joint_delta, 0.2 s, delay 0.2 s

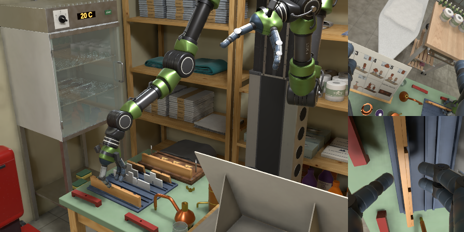R joints 4 27 42 9 -34 166, 645 -256 857, -8 -1 -100, -99 -8 8, 32, tips 0 -25 145, 12 24 147, -12 24 147. L joints 16 12 147 46 -92 113, 548 253 1395, 80 10 -59, 31 -91 28, 126, tips 0 75 145, 12 -74 147, -12 -74 147. Torso joints 817. Base. Camera 1467 817 1626, -69 -63 -36, -67 74 -2

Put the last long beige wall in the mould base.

R500558350529591467486t500507500i500492500m500492500 Li500500500m500500500 B500500500
